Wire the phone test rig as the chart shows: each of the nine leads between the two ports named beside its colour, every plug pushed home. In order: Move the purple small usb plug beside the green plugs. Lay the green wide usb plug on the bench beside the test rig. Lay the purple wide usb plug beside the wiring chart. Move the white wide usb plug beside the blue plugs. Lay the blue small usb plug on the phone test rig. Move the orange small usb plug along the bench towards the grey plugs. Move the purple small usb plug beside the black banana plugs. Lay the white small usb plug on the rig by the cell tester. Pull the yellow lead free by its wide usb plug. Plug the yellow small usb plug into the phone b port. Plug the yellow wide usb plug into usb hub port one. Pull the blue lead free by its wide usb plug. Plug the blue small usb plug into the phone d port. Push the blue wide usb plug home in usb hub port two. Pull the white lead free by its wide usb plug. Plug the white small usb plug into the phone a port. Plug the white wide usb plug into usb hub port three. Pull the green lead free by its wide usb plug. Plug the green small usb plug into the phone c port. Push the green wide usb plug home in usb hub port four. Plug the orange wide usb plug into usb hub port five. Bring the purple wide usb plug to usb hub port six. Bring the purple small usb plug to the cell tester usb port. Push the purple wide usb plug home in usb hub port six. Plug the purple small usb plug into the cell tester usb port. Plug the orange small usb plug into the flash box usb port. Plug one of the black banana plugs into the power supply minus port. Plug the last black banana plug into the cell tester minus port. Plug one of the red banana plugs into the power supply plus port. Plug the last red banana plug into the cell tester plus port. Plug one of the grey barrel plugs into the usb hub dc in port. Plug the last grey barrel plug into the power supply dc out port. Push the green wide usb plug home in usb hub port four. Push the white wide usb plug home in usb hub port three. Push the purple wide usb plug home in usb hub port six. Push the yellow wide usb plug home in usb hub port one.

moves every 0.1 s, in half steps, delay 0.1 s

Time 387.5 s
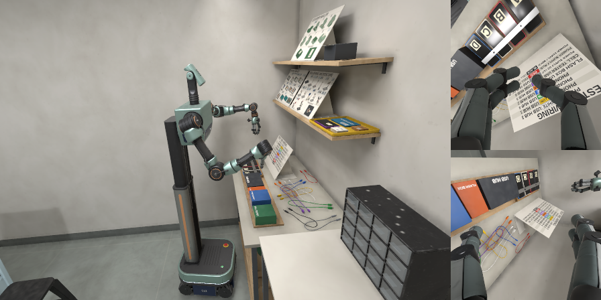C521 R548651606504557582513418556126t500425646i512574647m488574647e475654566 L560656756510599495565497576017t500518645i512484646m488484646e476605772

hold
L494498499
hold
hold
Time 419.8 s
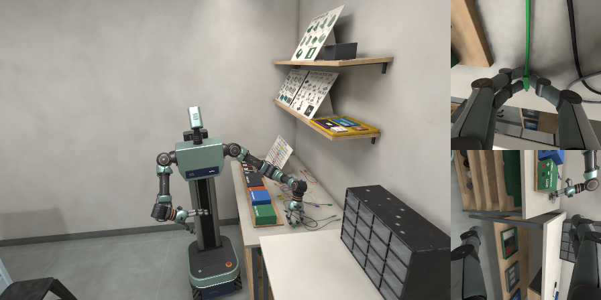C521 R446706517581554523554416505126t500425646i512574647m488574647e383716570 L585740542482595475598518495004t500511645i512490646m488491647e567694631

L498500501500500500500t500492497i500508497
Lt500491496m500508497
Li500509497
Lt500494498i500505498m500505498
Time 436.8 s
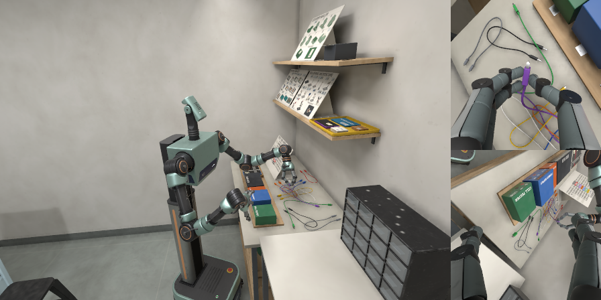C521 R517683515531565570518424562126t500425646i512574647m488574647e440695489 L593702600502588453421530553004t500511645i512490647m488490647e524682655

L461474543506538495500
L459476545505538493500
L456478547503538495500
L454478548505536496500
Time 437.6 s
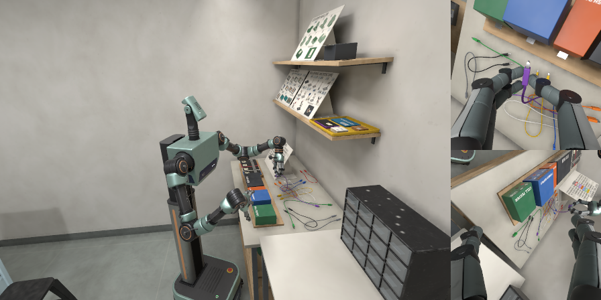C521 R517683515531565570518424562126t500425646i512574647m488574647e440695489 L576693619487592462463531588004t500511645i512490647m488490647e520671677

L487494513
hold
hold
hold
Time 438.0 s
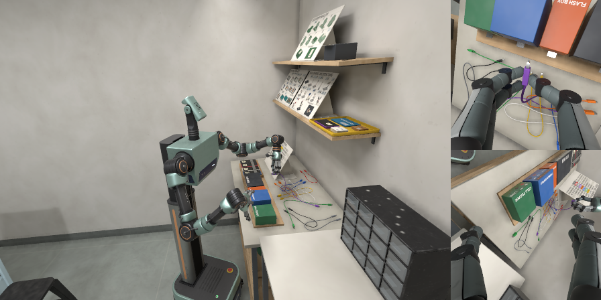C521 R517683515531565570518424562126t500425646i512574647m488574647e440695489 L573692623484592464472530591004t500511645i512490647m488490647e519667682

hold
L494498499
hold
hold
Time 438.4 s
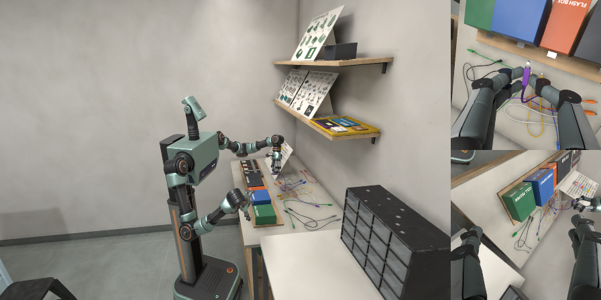C521 R517683515531565570518424562126t500425646i512574647m488574647e440695489 L573692623484592464471530591004t500511645i512490647m488490647e519667682

hold
L484492521500514497500
L471488543502530496500
L465486555502538496500
L469488554500538497500
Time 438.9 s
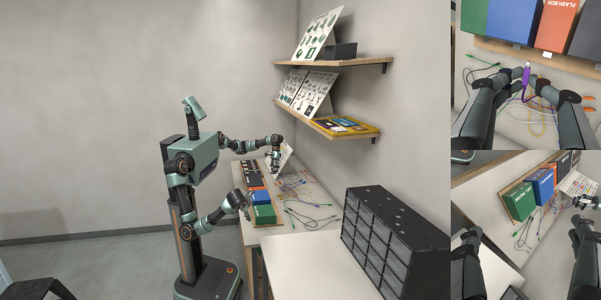C521 R517683515531565570518424562126t500425646i512574647m488574647e440695489 L570691627482593467481530594004t500511645i512490647m488490647e517662687

L478492552500538497500
L485496551500538497500
L491500552500538497500
L495506551500536497500
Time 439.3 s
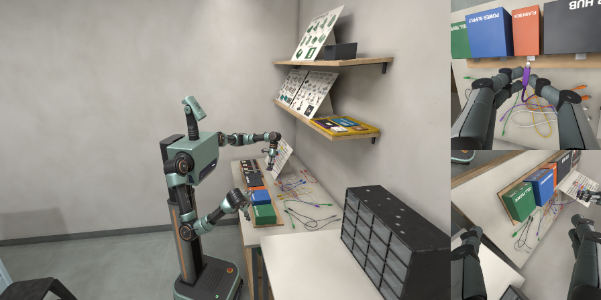C521 R517683515531565570518424562126t500425646i512574647m488574647e440695489 L565690639476593473509530595004t500511645i512490647m488490647e514650697

L495514551499538498500
L494520552499538498500
L495526554500538497500
L496530555500538497500
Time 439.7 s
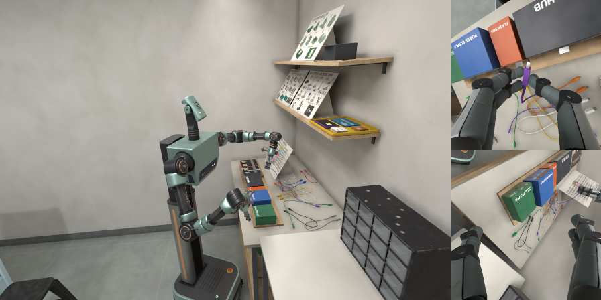C521 R517683515531565570518424562126t500425646i512574647m488574647e440695489 L565693649470593479534530589004t500511645i512490647m488490647e512644699

L495536551497538497500
L495538551496538498500
L495542554497538500500
L497546552497538500500t500492496i500507497m500507497
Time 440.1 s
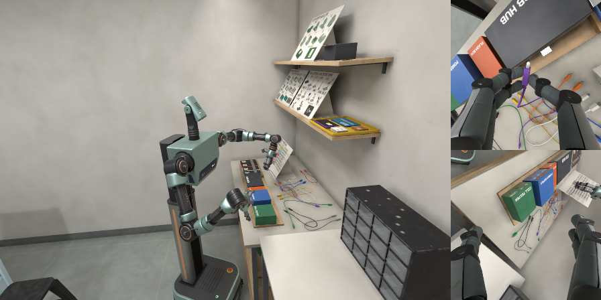C521 R517683515531565570518424562126t500425646i512574647m488574647e440695489 L565700661467593486558531576004t500511645i512490647m488490647e511642700

L498548551497538500500t500491496i500508497m500508497
L498548551497538500500i500507497m500507497
L500548550496538498500i500508497m500508497
L503548547497538497500t500490496
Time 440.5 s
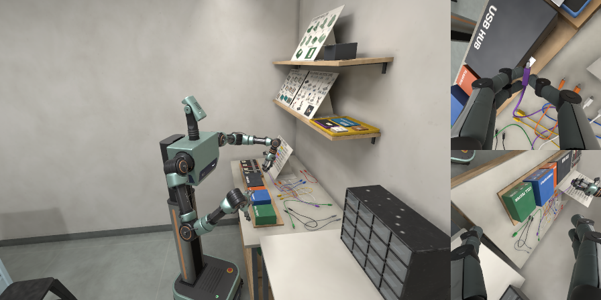C521 R517683515531565570518424562126t500425646i512574647m488574647e440695489 L565711672464593493576533556004t500511645i512490647m488490647e510650699

L510544546501536492500
L518540540503534487500
L522538539504534483500
L525540536505534481500t500491496
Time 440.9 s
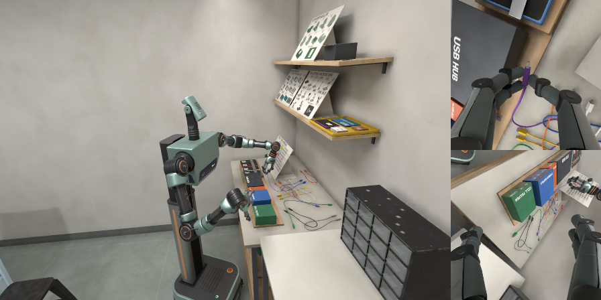C521 R517683515531565570518424562126t500425646i512574647m488574647e440695489 L567721682468595501589530534004t500511645i512490647m488490647e509655697

L524540532505530478500t500490496
L523546528506528476500t500491496
L518548522506522476500t500490496
L510546512503516479500
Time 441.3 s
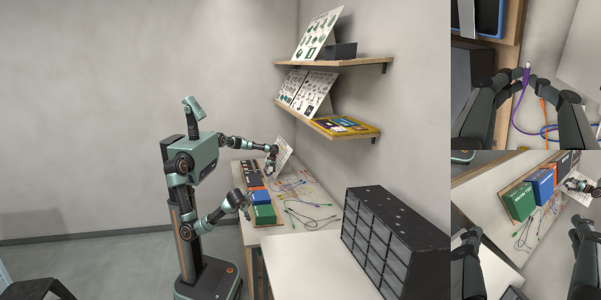C521 R517683515531565570518424562126t500425646i512574647m488574647e440695489 L573730690483598511598515514004t500511645i512490647m488490647e506657697

L504528507
Lm500509497
L499498498t500493497i500506498m500506498
L499496498502500499500
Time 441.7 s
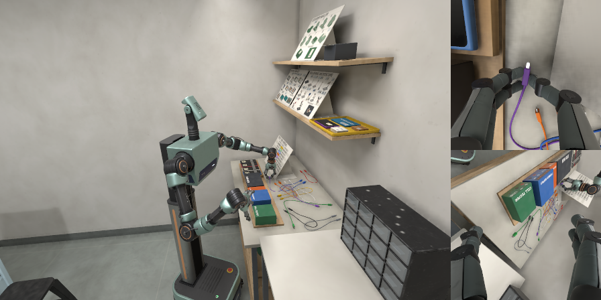C521 R517683515531565570518424562126t500425646i512574647m488574647e440695489 L575737692493599513600506507004t500511645i512490647m488490647e504658698

hold
hold
L496506498
L496514498499500498500
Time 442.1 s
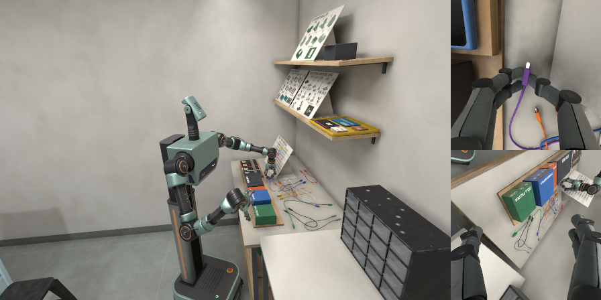C521 R517683515531565570518424562126t500425646i512574647m488574647e440695489 L576737692493599514600506507004t500511645i512490647m488490647e504658698

L497516500
L497516500
hold
hold
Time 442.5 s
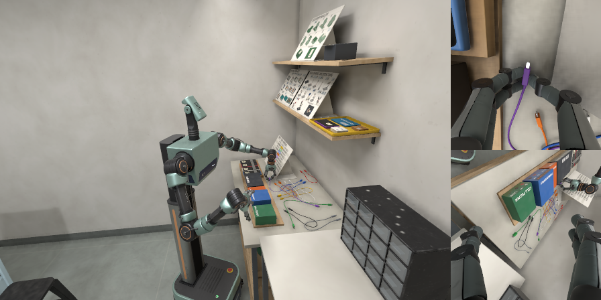C521 R517683515531565570518424562126t500425646i512574647m488574647e440695489 L575741692494599513600506507004t500511645i512490647m488490647e504661697

Lt500491496i500508497m500508497
Lt500490496
Lm500509497
Lt500493497i500505498m500505498
Lt500501499i500499499m500499499
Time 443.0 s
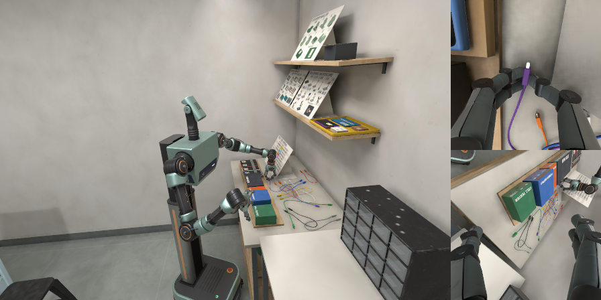C521 R517683515531565570518424562126t500425646i512574647m488574647e440695489 L575741692494599513600506507004t500511645i512490647m488490646e504661697

Lt500506500i500494500m500495500
Lt500506501i500494500m500494501
Lt500507501i500495500m500494501
Lm500494501
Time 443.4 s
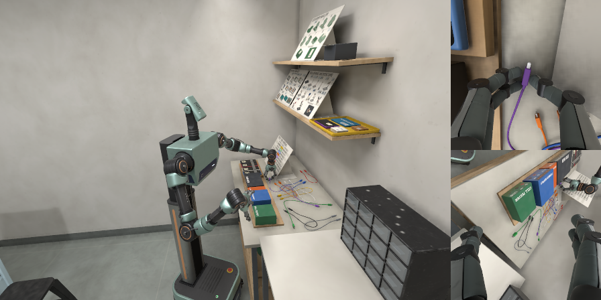C521 R517683515531565570518424562126t500425646i512574647m488574647e440695489 L576741692494599513600505507010t500514645i512485647m488487646e504661697

L497502500t500506501i500499500
Lm500496501
Lt500505502
Lt500500501i500502499m500501500
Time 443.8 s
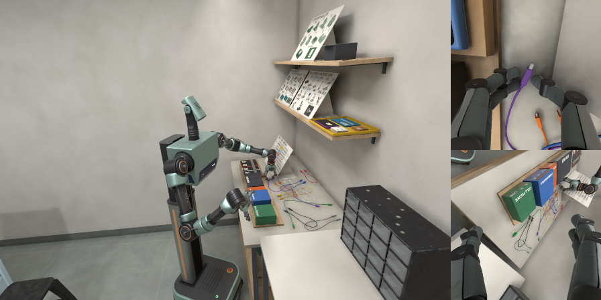C521 R517683515531565570518424562126t500425646i512574647m488574647e440695489 L576741692494599513600505507016t500517644i512484647m488484646e504661696

Lt500495499i500505499m500504499
Lt500491497i500508498m500507498
Lm500507498
Lt500499500i500501500m500502500
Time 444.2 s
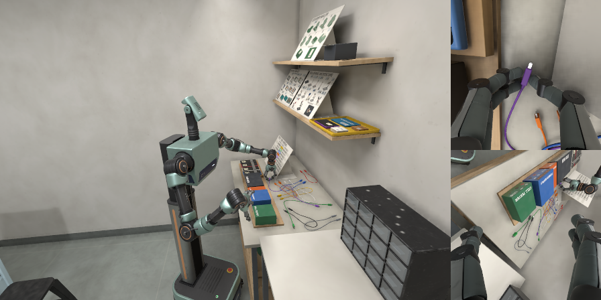C521 R517683515531565570518424562126t500425646i512574647m488574647e440695489 L576741692494599513600505507006t500511643i512489645m488487645e504661696

Lt500503502i500498501m500499501
Lt500504502i500497501m500498501
Lt500505501i500495501m500496501
Lt500506501i500495500m500495501
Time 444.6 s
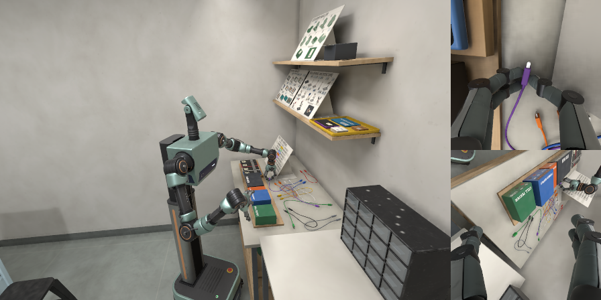C521 R517683515531565570518424562126t500425646i512574647m488574647e440695489 L576741692494599513600505507008t500512644i512487646m488487645e504661696

Lt500506501i500496500
Lt500506502m500496502
Lt500506502m500496501
Lt500506502m500496501
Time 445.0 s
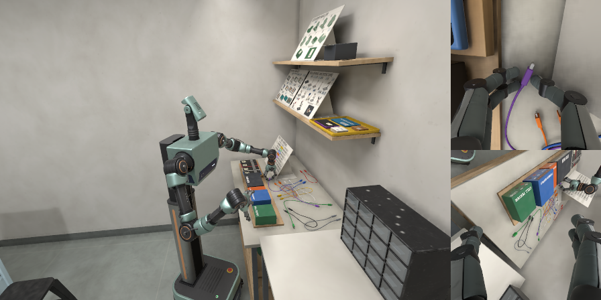C521 R517683515531565570518424562126t500425646i512574647m488574647e440695489 L576741692494599513600505507015t500516644i512483646m488484646e504661696

Lt500506502m500496501
Lt500506502
Lt500506502
Lt500506502m500498501
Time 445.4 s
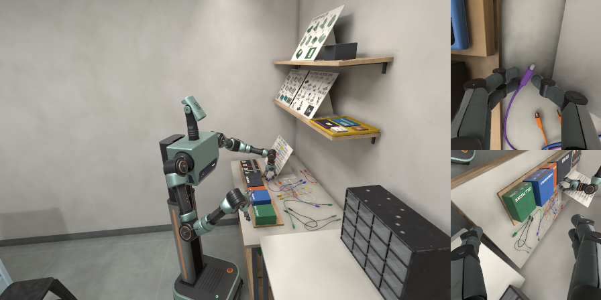C521 R517683515531565570518424562126t500425646i512574647m488574647e440695489 L576741692494599513600505507018t500517645i512483646m488482646e504661697

L497500500t500507502
L497484500
L497462503t500506502
L497436503t500500501m500501499
L494424499500498500500t500496499m500502499
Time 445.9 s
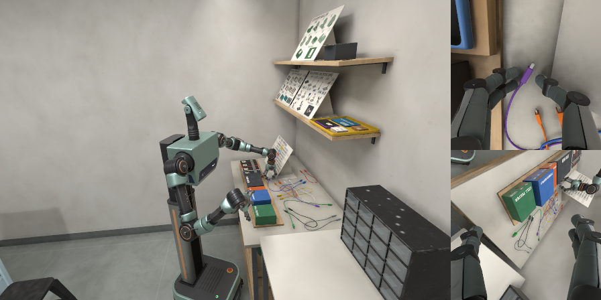C521 R517683515531565570518424562126t500425646i512574647m488574647e440695489 L576738692494599513600505507025t500523647i512483646m488481647e504657698

L491438492501486502500t500495499
L487462485503474503500m500501500
L485482482503466503500t500498499
L487488485503464500500
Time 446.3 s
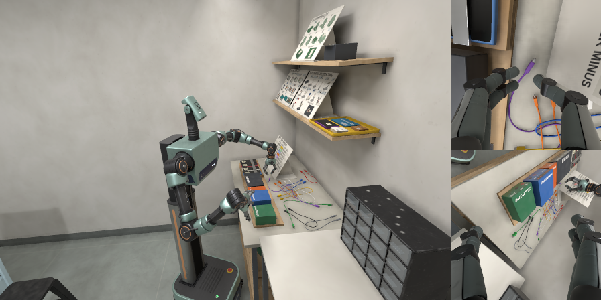C521 R517683515531565570518424562126t500425646i512574647m488574647e440695489 L574726690492599514598506516020t500519646i512483646m488482646e507642703

L487488487504462499500
L487488487506460501500
L487488487506460501500
L490488488506460498500
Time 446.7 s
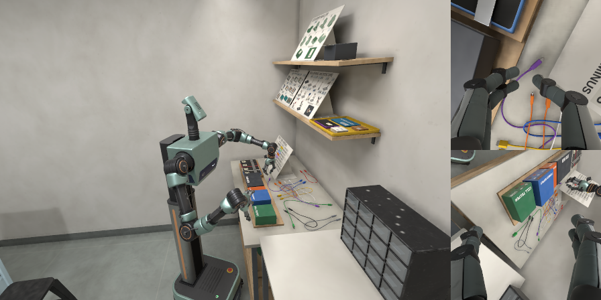C521 R517683515531565570518424562126t500425646i512574647m488574647e440695489 L572724688488598514590505542019t500518645i512483646m488482646e507642703

L491488489506462498500
L491490489507462499500
L492490491506462498500
L494490492507462496500
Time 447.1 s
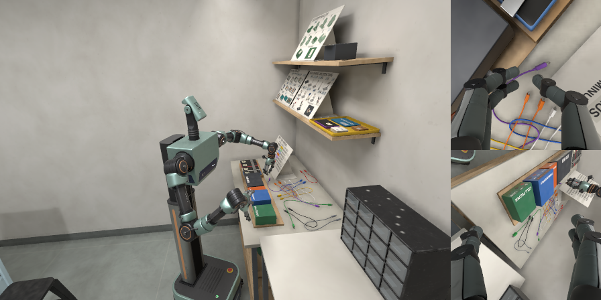C521 R517683515531565570518424562126t500425646i512574647m488574647e440695489 L571722685485598514575502567019t500518645i512483646m488482646e507645702

L495490494507462496500
L494492492507462496500
L495492494509464495500
L496492495509464495500
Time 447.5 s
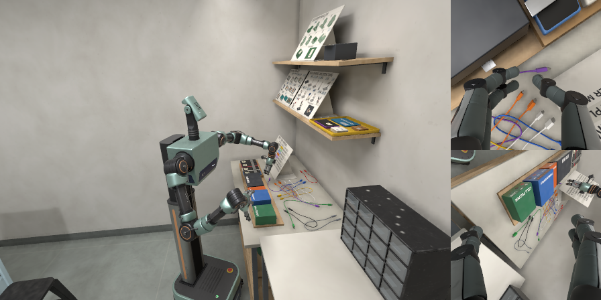C521 R517683515531565570518424562126t500425646i512574647m488574647e440695489 L570721684483597515553496585019t500518645i512483646m488482646e507646701

L498490494508462494500
L496490495508462494500
L496492495508464494500
L496492495508462494500
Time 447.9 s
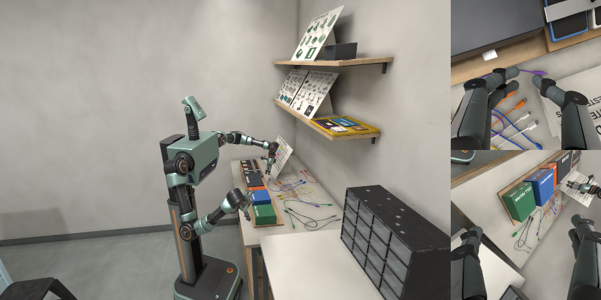C521 R517683515531565570518424562126t500425646i512574647m488574647e440695489 L570719683483597516528489595019t500518645i512483646m488482646e507647701

L498492494508462494500
L499492496508464494500
L499494496508464494500
L497494497508464494500
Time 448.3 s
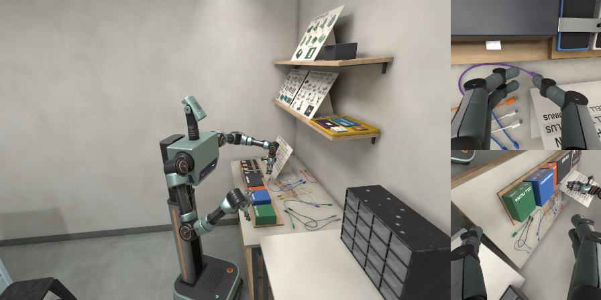C521 R517683515531565570518424562126t500425646i512574647m488574647e440695489 L571718682483597517501483599019t500518645i512483646m488482646e508648701

L499494498505478496500
hold
hold
L494498499500500500500
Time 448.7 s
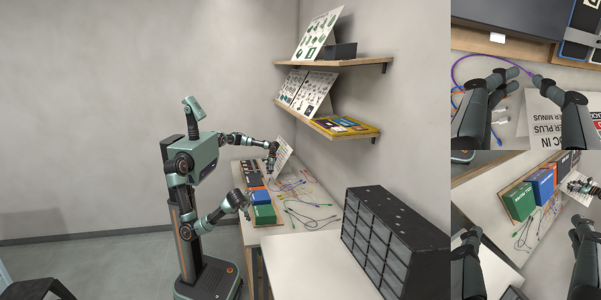C521 R517683515531565570518424562126t500425646i512574647m488574647e440695489 L571718681482597517484480597019t500518645i512483646m488482646e508649700

hold
hold
hold
hold
L499496498505484496500
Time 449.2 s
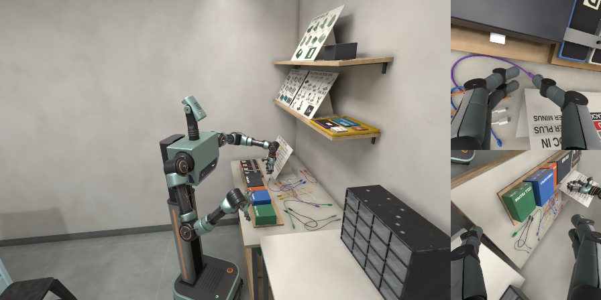C521 R517683515531565570518424562126t500425646i512574647m488574647e440695489 L571718681482597517484480597019t500518645i512483646m488482646e508649700

L500494497508470494500
L500492497508464491500
L499492496506462492500
L497494497506462492500
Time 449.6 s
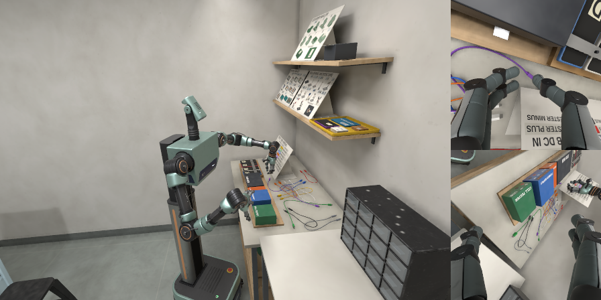C521 R517683515531565570518424562126t500425646i512574647m488574647e440695489 L571717681483597518467477592019t500518645i512483646m488482646e508649700

L500494497508462491500
L499494498509462492500
L499494496509462492500
L499494498508462491500
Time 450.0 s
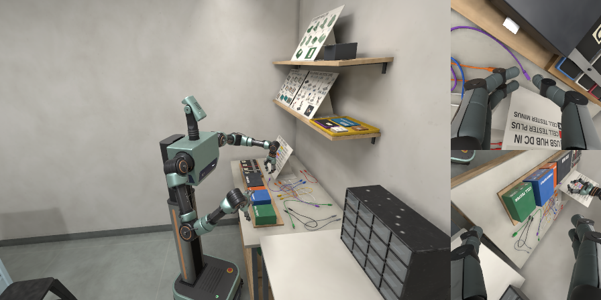C521 R517683515531565570518424562126t500425646i512574647m488574647e440695489 L572717681483597519442475577019t500518645i512483646m488482646e508650699

L499494498508464491500
L497494497506464492500
L499494496506464492500
L497494497508464491500
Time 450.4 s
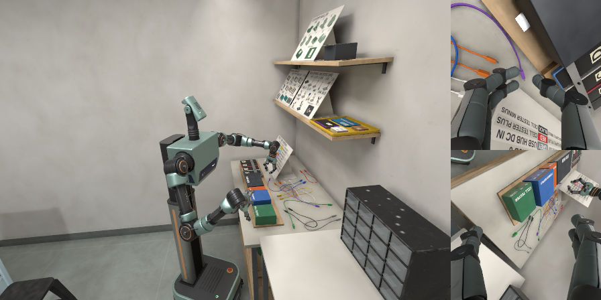C521 R517683515531565570518424562126t500425646i512574647m488574647e440695489 L572716680484597520422475557019t500518645i512483646m488482646e508651699

L497494497508464491500
L497494497508462491500
L497494497508462491500
L497494497508464491500
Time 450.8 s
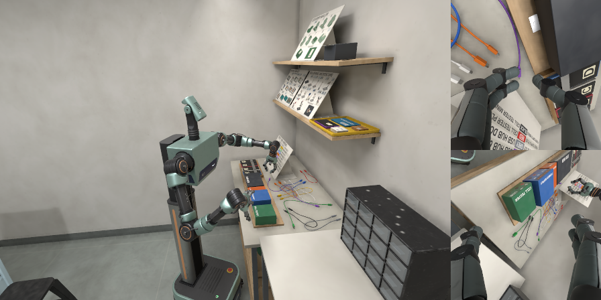C521 R517683515531565570518424562126t500425646i512574647m488574647e440695489 L572715680484596521408478533019t500518645i512483646m488482646e508652699

L497494497508464491500
L495494497508462491500
L495494497508462491500
L493492498508464491500
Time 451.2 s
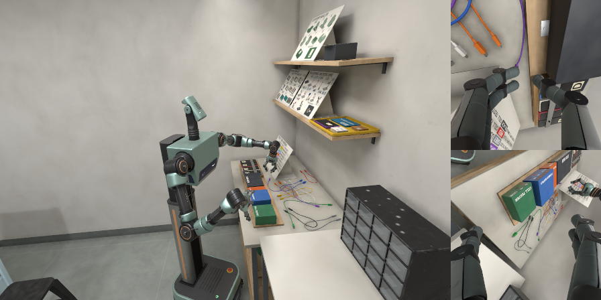C521 R517683515531565570518424562126t500425646i512574647m488574647e440695489 L572715679485596522402483505019t500518645i512483646m488482646e508652698

L493492495508464491500
L492494496508462491500
L491494495508462491500
L491494495508462491500
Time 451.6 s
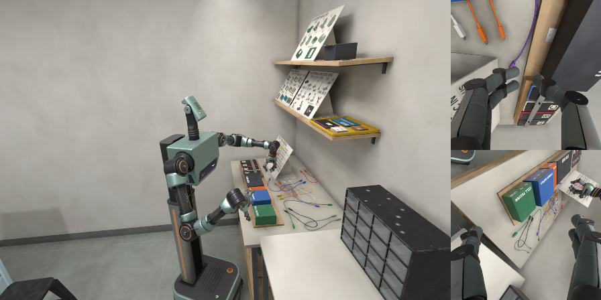C521 R517683515531565570518424562126t500425646i512574647m488574647e440695489 L571714678485596524403490478019t500518645i512483646m488482646e508652698

L488492495508464491500
L485492494509464492500
L485492494509466492500
L489496493506478495500
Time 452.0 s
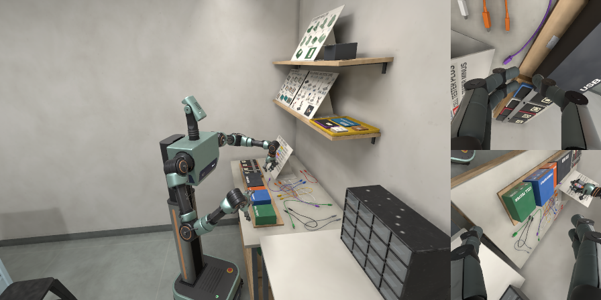C521 R517683515531565570518424562126t500425646i512574647m488574647e440695489 L570713678484595526412498452019t500518645i512483646m488482646e508651699

L493496498
hold
hold
hold
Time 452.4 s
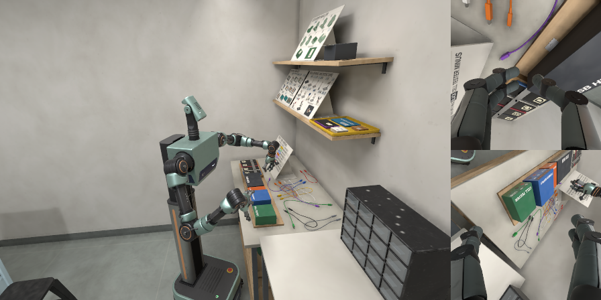C521 R517683515531565570518424562126t500425646i512574647m488574647e440695489 L569712677484595527417502444019t500518645i512483646m488482646e508651699

R497488500e501490502 L497488500e500494497
R497472500e501474502 L497472500e500478497
R496460498e500460500 L497458500e500466497
R496460498e500458500 L497458500e500464497
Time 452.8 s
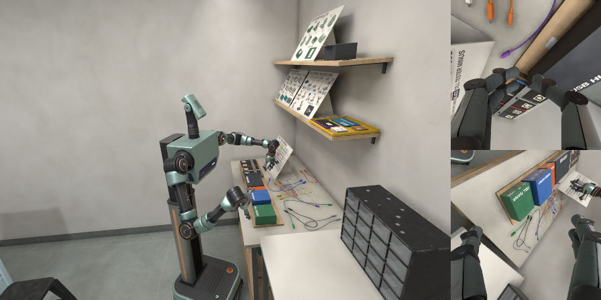C521 R517679515531565570518424562126t500425646i512574647m488574647e440693489 L569709677484595527417502444019t500518645i512483646m488482646e508649699

R496470498e501470502 L496468501e500474497
R497486500e501486502 L496484501
hold
hold
